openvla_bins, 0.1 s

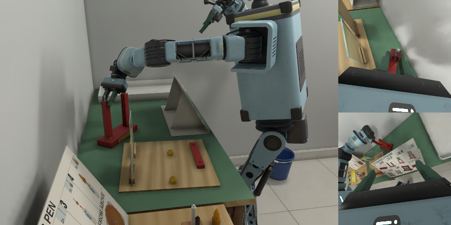R 188 -466 1629, -62 78 -9, -7 6 100, 110. L -276 -40 1309, -31 87 -38, -90 -15 40, 26. Base. Camera 652, -1 -93 -38

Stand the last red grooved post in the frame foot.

128 128 128 128 128 128 255 128 130 129 128 128 128 0 128 128 128
